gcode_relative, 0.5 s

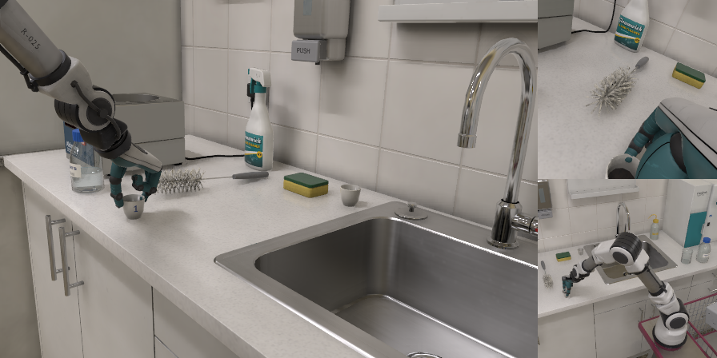R 685 -558 40, 25 2 -97, 7 -100 0, 23, tips 15 19 124, 15 71 125, 6 44 69, -10 40 60. Camera -174 -160 350, 72 -63 -28, -65 -76 3

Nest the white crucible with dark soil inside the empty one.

G91 G1 X-1.1 Y-1.1 Z26.0 A0.1 B-0.2 C-0.3 S7.8
M100 (middle) 0.0 0.1 -3.9
M100 (ring) 0.0 1.0 -2.4
